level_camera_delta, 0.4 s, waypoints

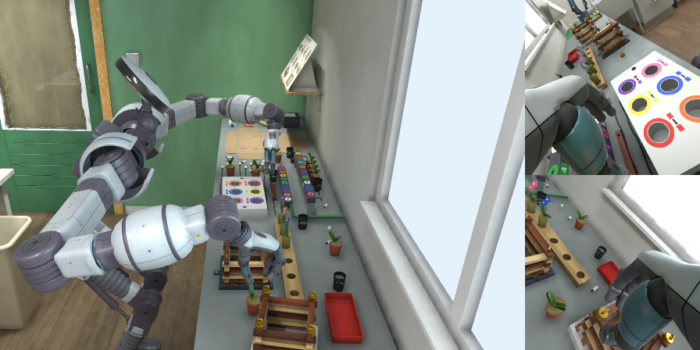R 17 758 982, 1 100 0, 88 0 47, 36, tips 21 30 153, 34 86 155, 9 86 155. L 59 837 1908, 0 100 -2, -4 2 100, 90, tips 21 -2 153, 34 -113 155, 9 -113 154. Base. Camera 976, 1 42 91, 100 -3 0

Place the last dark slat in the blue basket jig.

R500500500500500500499t500500500i500500500m500499500 L522507606501500500499t500500500i500501500m500500500 B500500500
